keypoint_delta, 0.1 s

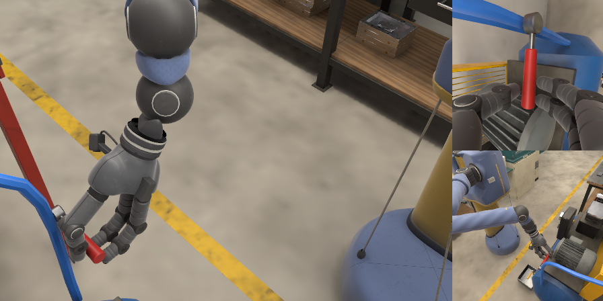R -200 644 391, -45 79 -41, 56 61 56, 23, tips 0 -22 176, 15 23 178, -15 23 178. Camera 1649, 0 74 67, 100 0 0

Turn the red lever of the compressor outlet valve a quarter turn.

R500500500506505505496494495t500506500i500494500m500500500
